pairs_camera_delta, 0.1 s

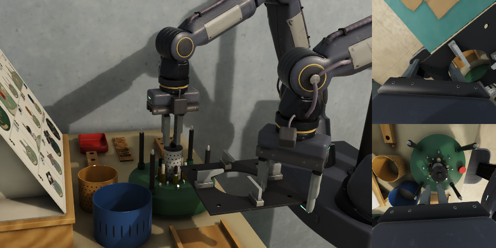R -34 37 993, -5 94 35, 92 -10 39, 16. L 174 127 738, -4 94 35, -88 -20 42, 75. Base. Camera 546, 5 -94 -35

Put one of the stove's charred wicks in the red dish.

R: position x=+14 y=-2 z=-3 rotation rx=-0.3 ry=+5.5 rz=+2.0 | L: position x=+0 y=-1 z=+0 rotation rx=+0.3 ry=-0.2 rz=+0.5 grip=-10 | base forward=+0 left=+0 turn_left=+0.0
